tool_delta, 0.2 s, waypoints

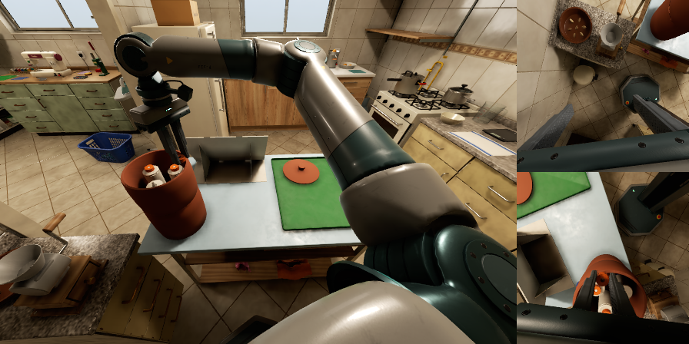R -235 325 412, 1 100 -1, -44 0 -90, 26. L -574 188 -62, 0 100 0, 86 0 51, 128. Base. Head -31 43. Camera 688, 0 68 73, 100 0 0

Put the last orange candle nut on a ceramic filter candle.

R450559505501499478474 L500501500500500500500 B500500500 E501500
